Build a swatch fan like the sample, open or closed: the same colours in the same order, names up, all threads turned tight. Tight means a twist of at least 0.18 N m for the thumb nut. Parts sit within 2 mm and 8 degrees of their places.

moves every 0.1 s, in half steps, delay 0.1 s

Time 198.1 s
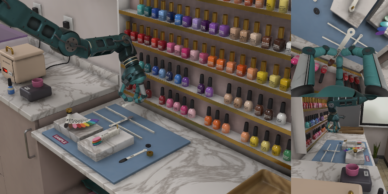C526 R486692642500600500432500574013t500484637i512507637m487507636e426619613

R504504498502516497500
R506508495506528495500
R508510491509538494500
R508514488513552492500
R511514488516560487500
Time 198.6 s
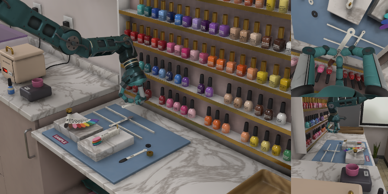C526 R487694641503600504447499585013t500484637i512507637m487507636e427617613

R510516482520566485500
R508516479524566483500
R502514477529566483500
R497512473531566483500
R492506470536564483500
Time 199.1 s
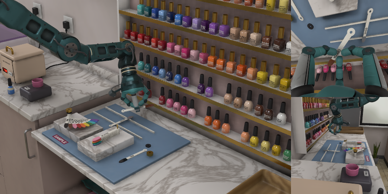C526 R490698638522596516499484599013t500484637i512507637m487507636e425624607

R485502465536564486500
R482500463536562491500
R485500463538564495500
R485502463536564501500
R485504463534566507500
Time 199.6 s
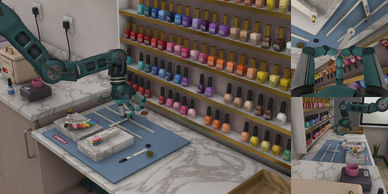C526 R487698629544586526547454575013t500484637i512507637m487507636e414638593

R483504464531566512500
R482502463529566518500
R480502462525566524500
R477504462522564528500
R475504466521564529500
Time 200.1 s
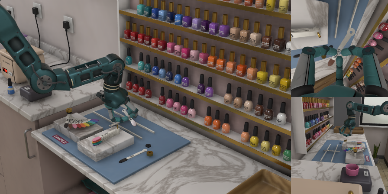C526 R482699619548585520583448522013t500484637i512507637m487507636e409642584

R472506466517566531500
R470508467513566534500
R468510468510566534500
R463508472508564535500
R462508478503560534500
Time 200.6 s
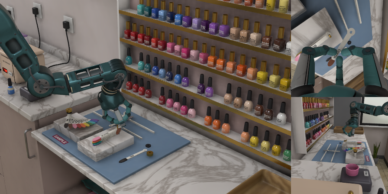C526 R474701611532594510590473464013t500484637i512507637m487507636e409643580

R460510487500552534500
R463512497497540532500
R472512502497526529500
R478510507496516524500
R488506504498508513500
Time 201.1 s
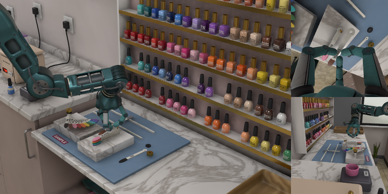C526 R464704608506600501572497430013t500484637i512507637m487507636e410643578

R494502501
hold
hold
hold
hold
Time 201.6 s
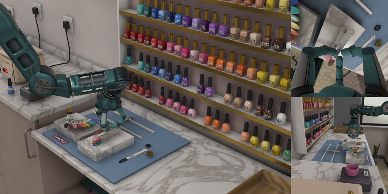C526 R462704608500600500569500428013t500484637i512507637m487507636e411642579

R494504501
R487506501
R486510500
R488512499
R493510500
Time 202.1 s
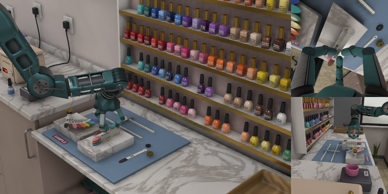C526 R461706608500600500569500428013t500484637i512507637m487507636e409643578

R497508501
hold
hold
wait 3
R498500499
hold
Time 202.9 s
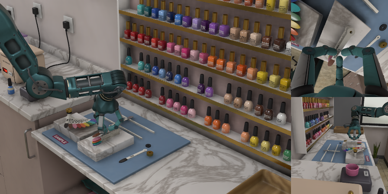C526 R460707608500600500569500428013t500484637i512507637m487507636e408643578

hold
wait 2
R502502501
R502504501
R500506500
hold
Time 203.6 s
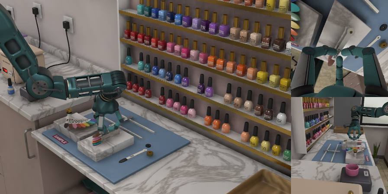C526 R460708608500600500569500428013t500484637i512507637m487507636e409643578

hold
hold
R499506502498502503500
R499512502495502507500
R502514501495502507500
R500512500497500505500
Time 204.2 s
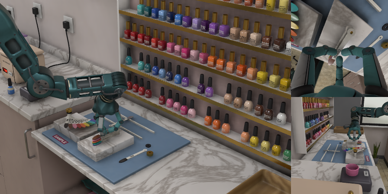C526 R459709608498600499569501427013t500484637i512507637m487507636e410643579

Rt500501500i500499500
R499502502t500499500m499500500
Rt500498500i501501500m498501500
Rt500497500i502501500m497501500
Rt500497500i505503500m497502501
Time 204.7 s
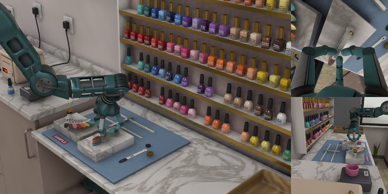C526 R459711608496600497569501427014t500483637i512507637m487507636e411642579

Ri504502500
Rt500500499
hold
hold
R500486500
R501474498500504500500
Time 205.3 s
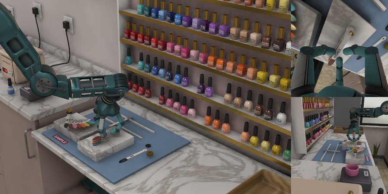C526 R459711608496600497569501427021t500481637i516510637m484509637e411642579

R512466494503514492500
R522470486506528487500
R532474478508544481500
R543480474511558481500
R550484469509568484500
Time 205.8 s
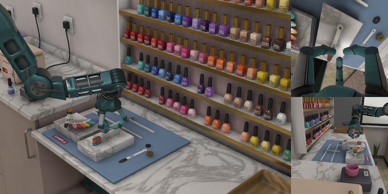C526 R464704606503600501554499416021t500481636i517510637m484509637e407644576

R554484467508572491500
R557484467504572501500
R554486467500568510500
R548488473500560514500
R539490479501550513500
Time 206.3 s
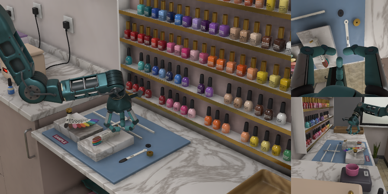C526 R477700598508600501496502400021t500481636i517510637m484509637e406644573

R529492483499538509500
R521494488498526506500
R510496492499514504500
hold
hold
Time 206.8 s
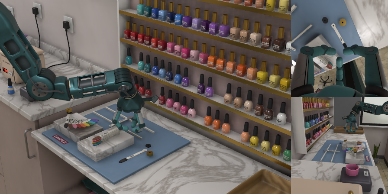C526 R484698594500600500466500406021t500481636i517510637m484509637e412642572

hold
R499506502
R499518502e499516502
R499534502e499534502
R500548500e500546500
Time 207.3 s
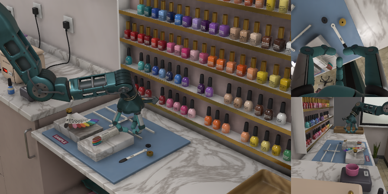C526 R484701594500600500466500406021t500481636i517510637m484509637e412643572

R500554500e500546500
R501550498e500544500
R500546500e500544500
R500542500e500544500
R500538500e500544500
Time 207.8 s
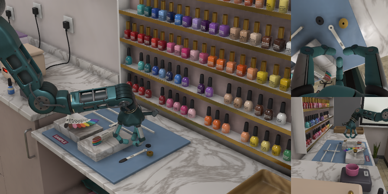C526 R484713594500600500466500406021t500481636i517510637m484509637e412654572

R500526500e500540500
hold
hold
hold
hold
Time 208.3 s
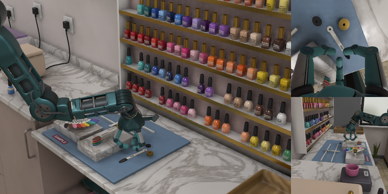C526 R484718594500600500466500406021t500481636i517510637m484509637e412662572

hold
R500514500
R500526500
R501532498
R501530498
R500526500
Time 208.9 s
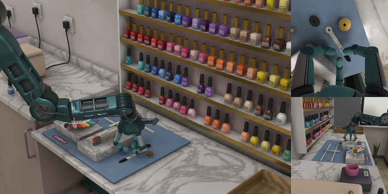C526 R484721594500600500466500406021t500481636i517510637m484509637e412661572

R500520500
R500512500
R500508500
hold
hold
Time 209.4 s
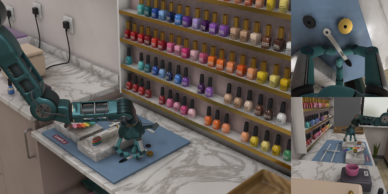C526 R484726594500600500466500406021t500481636i517510637m484509637e413661572

Rt500503500i497498500m503499500
Rt500505500i495497500m504497500
Rt500505500
Rt500504500i495497500m505497500
Rt500505499i499500499m500500499
Rt500505499
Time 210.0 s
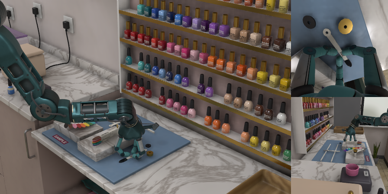C526 R484726594500600500466500406014t500485637i514508638m487508637e413661572

Rt500506499
Rt500501499i498499499m501499500
Ri497498498m502499499
hold
Ri497498499
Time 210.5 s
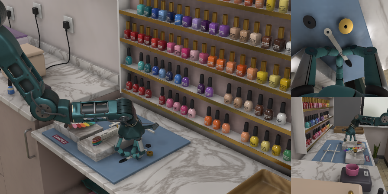C526 R484726594500600500466500406013t500488637i515509637m488507636e413661572

Rt500501499
hold
R500500500
R500490500
R499476502501500498500
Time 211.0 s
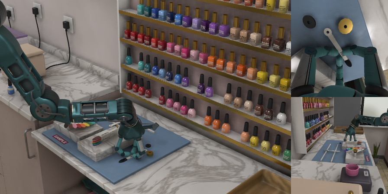C526 R484726594500600500466500406013t500487637i515509637m488507636e413661572

R492460502501498491500
R478452507503496485500
R456444514505494479500
R438438523506492477500
R420440532504490488500
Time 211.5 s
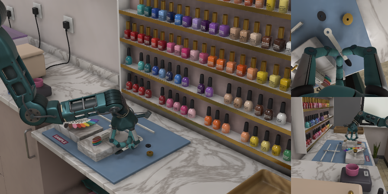C526 R478715595512599503469506405012t500487637i515508638m488507636e403665572

R414446540499490502500
R420460542494492515500
R433476541491496523500
R452492535494498523500
R468502529497498515500
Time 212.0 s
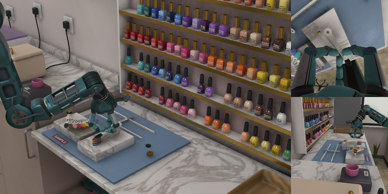C526 R459704605505600500475501403012t500487637i515508638m488507636e391668573

R481504516
R494502505501500503500
hold
hold
hold
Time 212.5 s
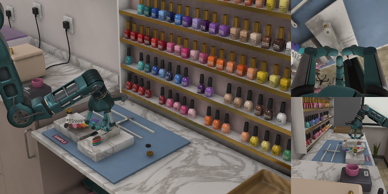C526 R456705608500600500475500403012t500487637i515508638m488507636e391668574

R503504507
R505508513
R507510515
R508508510
R505508506
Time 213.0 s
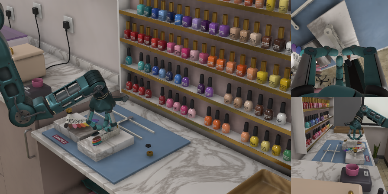C526 R457706610500600500475500403012t500487637i515508638m488507636e392668574

R502506504
hold
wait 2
R498500499
hold
hold
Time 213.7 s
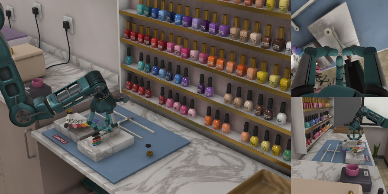C526 R457707611500600500475500403012t500487637i515508638m488507636e392668575

hold
R500502500
hold
R500504500
R500504500
R500504500
hold
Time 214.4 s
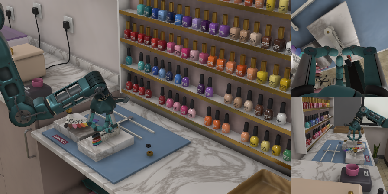C526 R457708611500600500475500403012t500487637i515508638m488507636e392668574

hold
hold
R500506500496498502500
R500510500495498504500
R502512501495498504500
R502510501
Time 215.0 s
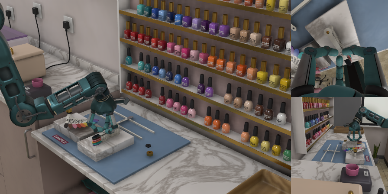C526 R457709610499600498476498403012t500487637i515508638m489507636e393668575

R500506500497500501500t500501500i499500499
Rt500499500i501500500m499500500
Rt500498500i502501500m498501500
Rt500497500i502501500m497502500
Rt500494500i503502500m496502501
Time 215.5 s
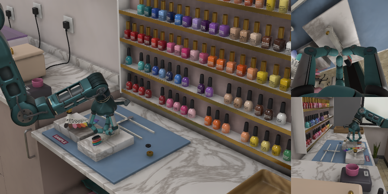C526 R457711610498600496476495403012t500487637i515509637m489507635e393667575

Ri501501500
Rt500497500m498501501
Ri499500499
Rm499501500
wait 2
R500486500
R503472499501500498500
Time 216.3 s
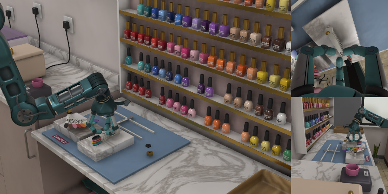C526 R457711610498600496476495403021t500481637i517510637m484509636e393667575

R522462496507500486500
R546466490514500473500
R577480488518500464500
R600498489517500465500t500497500i502501500m498501500
R615520495m497502500
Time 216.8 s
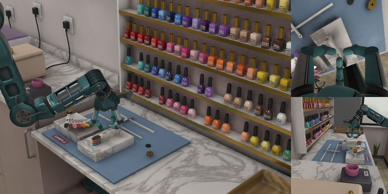C526 R466704609514599504477507403022t500481637i517510637m484509636e393668574

R618538502501504503500i502501500
R606546508494506520500
R586544509491506528500
R561538511492506526500
R540532508494506520500
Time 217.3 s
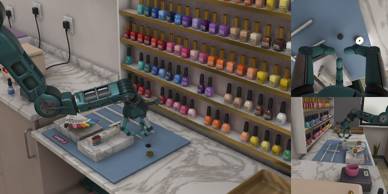C526 R493712609511599504473507404027t500478637i519511637m481511636e417658577

R524524507496504512500
R515516506498502506500
R507510505498502503500
hold
hold
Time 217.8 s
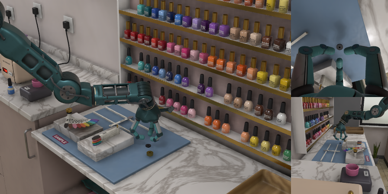C526 R500718611500600500470500405027t500478637i519511637m481511636e431649581

hold
R498512499
R498524499
R501530498501500498500
R501526498
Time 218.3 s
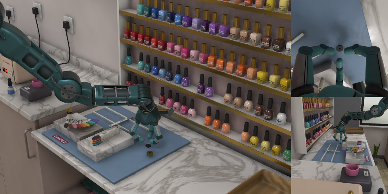C526 R499721611499600500470500405027t500478637i519511637m481511636e431648581

R500522500
R500518500
R500512500
R500508500
R500504500
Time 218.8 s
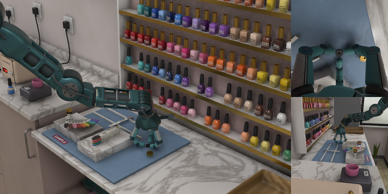C526 R500726611500600500470500405027t500478637i519511637m481511636e433647581

hold
hold
Rt500504500i497498500m502499500
Rt500506500i495497500m504498500
hold
Rt500505500i495497500m504498500
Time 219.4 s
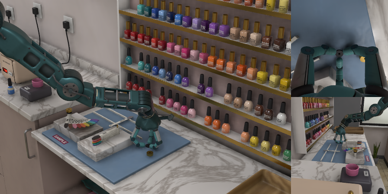C526 R500726611500600500470500405021t500482637i516509637m483510636e433647581

Rt500504500i495497500m504498500
Rt500504500i495497500m504498500
Rt500500499i498499498m502499499
Rt500502497i496498496m504498497
hold
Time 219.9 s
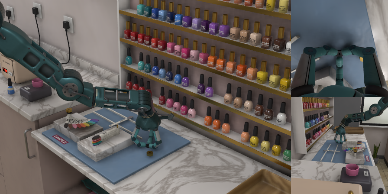C526 R500726611500600500470500405015t500485638i513508638m485509637e433647581

Rt500502498i497498498m502499498
hold
hold
R500488500
R500474500501500498500
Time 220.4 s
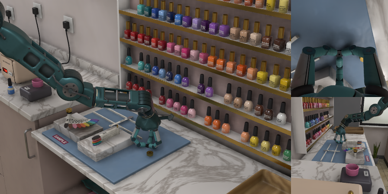C526 R500726611500600500470500405016t500484637i513507637m485509636e433647581

R494462498502498494500
R485458497504496488500
R468452500506494480500
R450448502507494476500i497498497m503498498
R422444507505490482500m504497498
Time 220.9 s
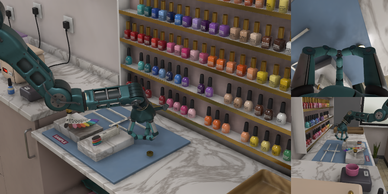C526 R496716611511599504473507404016t500484637i513507637m485509636e423655579

R402440515502486490500m504497498
R398450521497484508500m503497498
R407466526491484523500
R431486525488488528500
R452502523490492522500
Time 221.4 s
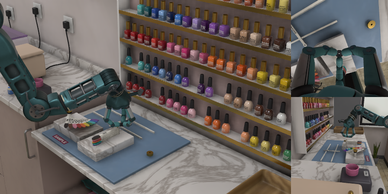C526 R473704615508600503484505401016t500484637i513508636m485509637e404664577

R474508516495496514500
R488504506498498506500i498498499m503498498
hold
hold
Rm503498498
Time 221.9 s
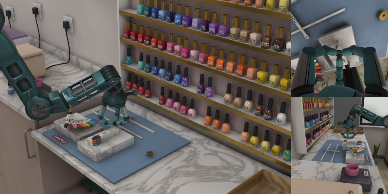C526 R468705617500600500487500401016t500484637i513508637m485509637e405664579

hold
R502500501
R504502505
R506504512
R510506514
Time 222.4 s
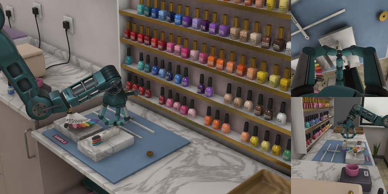C526 R468705618500600500487500401016t500484637i513508637m485509637e405664579

R508508513
R504508508
R501506503
R500502500
hold
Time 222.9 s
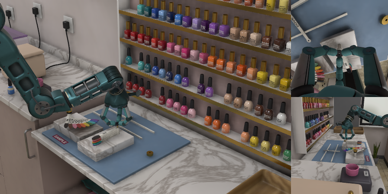C526 R470706620500600500487500401016t500484637i513508637m485509637e407663581

hold
R500502500
R500504500
R500506500m503497498
R500506500m503497498
Ri498498499m503497498
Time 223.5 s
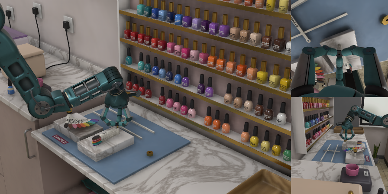C526 R470707620500600500487500401016t500484637i513508637m485509637e407663581

Ri498498499m503497498
Ri498498499m503497498
Rm503497498
Rm503497498
R500508500i498498498m503497497
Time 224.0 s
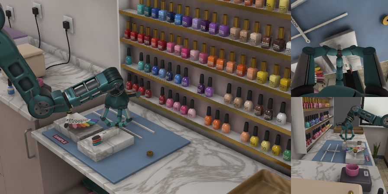C526 R470708620500600500487500401016t500484637i513508637m485509637e406663580

R500514500t500501499i499498499m502498498
R498512499i500499500m501499500
Rt500499500i501500500m499500500
R500500500t500498500i501501500m499501500
Rt500497500i502501500m498501500
